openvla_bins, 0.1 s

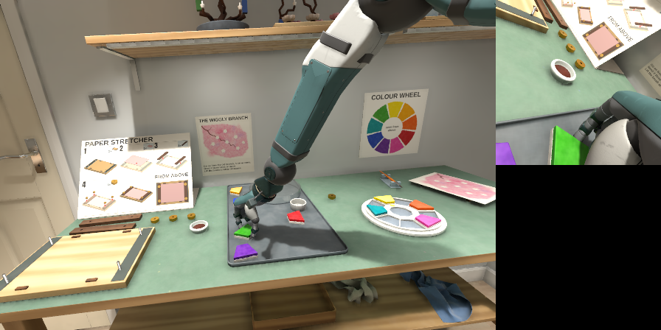R -4 189 659, 3 96 28, -65 -20 73, 26, tips 15 18 124, 15 74 125, 7 43 72. Base. Camera 406, -6 -95 -31

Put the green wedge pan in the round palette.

128 128 127 139 110 113 29 128 128 128 128 128 128 128 128 127 128 128 128
